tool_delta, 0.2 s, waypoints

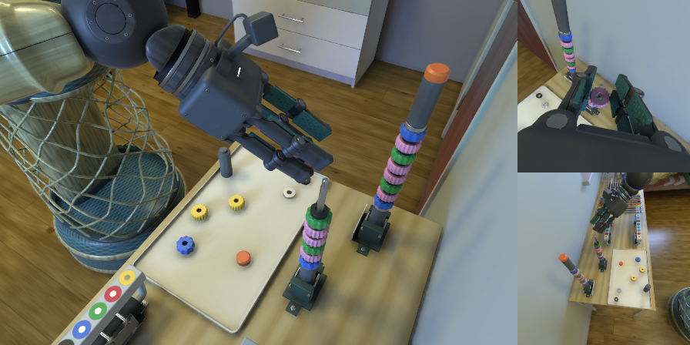R 49 291 292, 77 64 -7, -10 0 -100, 35. Camera 663, -1 75 66, 100 2 0

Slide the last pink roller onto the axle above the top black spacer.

R517503528500500500492
